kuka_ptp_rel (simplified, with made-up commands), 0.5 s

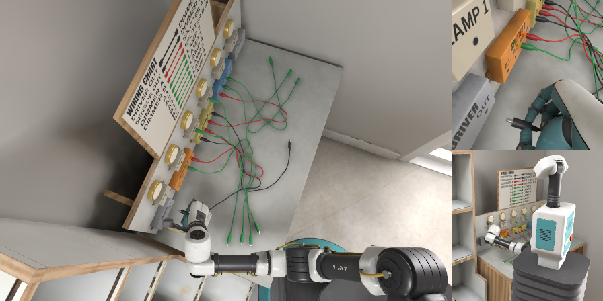R joints 25 1 73 -34 -86 123, 543 -351 842, 49 -4 -87, -39 -91 -18, 1, tips 18 35 106, 19 57 108, 6 45 63, -10 43 56, -22 42 51. Torso joints 384. Base. Camera 339 -236 1985, 5 -29 -96, -100 1 -6

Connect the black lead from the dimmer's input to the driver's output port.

PTP_REL {A1 0.14, A2 -0.05, A3 -0.18, A4 0.00, A5 -0.09, A6 0.17}
GRIP(0.0)
